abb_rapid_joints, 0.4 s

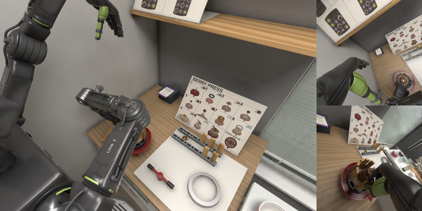R joints 100 -11 -100 86 85 -115 154, 409 59 1024, 2 -4 -100, 48 -87 4, 0, tips 15 37 124, 16 57 126, 7 45 63, -10 43 56, -22 42 51. L joints 137 3 -86 29 96 -113 33, 500 95 1439, -22 -3 -97, -97 -8 23, 96, tips 15 12 123, 21 -106 124, 4 -106 125, -13 -107 122, -28 -104 102. Torso joints 458. Base. Camera 107 -417 1651, 58 43 -69, 58 -81 -2
T_ROB_R: MoveAbsJ [100.5,-11.0,-100.1,85.9,84.8,-114.8,153.9], vmax, fine, tool0;
T_ROB_R: g_MoveTo 0.0;
T_ROB_R: Set_thumb [15.2,36.8,124.4];
T_ROB_R: Set_index [16.1,56.7,125.7];
T_ROB_R: Set_middle [6.7,44.8,63.1];
T_ROB_R: Set_ring [-10.1,43.1,55.7];
T_ROB_R: Set_little [-22.1,42.0,50.5];
T_ROB_L: MoveAbsJ [136.9,3.0,-86.0,29.0,95.6,-113.0,32.7], vmax, fine, tool0;
T_ROB_L: g_MoveTo 96.0;
T_ROB_L: Set_thumb [15.1,12.0,123.1];
T_ROB_L: Set_index [21.1,-105.6,124.2];
T_ROB_L: Set_middle [4.0,-106.2,125.3];
T_ROB_L: Set_ring [-12.5,-106.9,121.5];
T_ROB_L: Set_little [-28.1,-104.4,102.2];
Set_torso [458.5];
Set_base [0.0,0.0,0.0];

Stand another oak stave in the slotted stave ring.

T_ROB_R: MoveAbsJ [99.7,-11.3,-101.0,85.7,84.3,-114.0,154.2], vmax, fine, tool0;
T_ROB_R: Set_thumb [16.1,48.6,120.8];
T_ROB_R: Set_index [18.0,45.8,122.1];
T_ROB_R: Set_middle [6.7,44.8,63.0];
T_ROB_R: Set_ring [-10.2,43.4,55.6];
T_ROB_R: Set_little [-21.5,41.6,50.9];
Set_base [0.0,-0.1,0.0];
